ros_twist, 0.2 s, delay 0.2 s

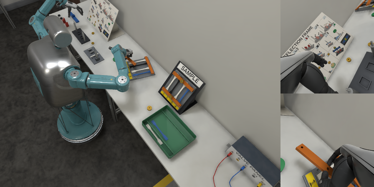R 556 -141 75, 3 9 -100, 99 10 4, 9, tips 18 30 106, 18 63 108, 7 45 63. L 428 503 171, 0 0 -100, -94 33 0, 96, tips 15 12 123, 21 -106 124, 4 -106 125. Base. Camera -34 -1134 1281, 32 45 -83, 81 -59 0

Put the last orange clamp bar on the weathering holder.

right_twist: {linear: {x: -0.010, y: -0.106, z: -0.042}, angular: {x: 0.01, y: -0.01, z: -0.67}}
right_gripper: {position: 0.000}
right_thumb: {thumb_x: 0.000, thumb_y: 0.000, thumb_z: 0.000}
right_index: {index_x: 0.000, index_y: 0.000, index_z: 0.000}
right_middle: {middle_x: 0.000, middle_y: 0.000, middle_z: 0.000}
left_twist: {linear: {x: 0.000, y: 0.000, z: 0.000}, angular: {x: 0.00, y: 0.00, z: 0.00}}
left_gripper: {position: 0.096}
left_thumb: {thumb_x: 0.000, thumb_y: 0.000, thumb_z: 0.000}
left_index: {index_x: 0.000, index_y: 0.000, index_z: 0.000}
left_middle: {middle_x: 0.000, middle_y: 0.000, middle_z: 0.000}
cmd_vel: {linear: {x: 0.000, y: 0.000}, angular: {z: 0.00}}
